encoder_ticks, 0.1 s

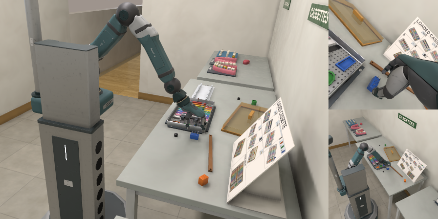R joints 90 29 119 -9 2, 80 -543 53, 2 -6 -100, -2 -100 6, 32, tips 15 15 124, 15 79 126, 6 44 74. Torso joints 616. Base. Camera -1079 -663 656, 89 21 -41, 26 -96 7
3067,2383,3400,1951,2073,32,15,15,124,15,79,126,6,44,74,616,0,0,2048

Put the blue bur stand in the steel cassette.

3068,2421,3398,1914,2074,31,15,14,124,15,78,125,6,44,74,616,0,0,2048
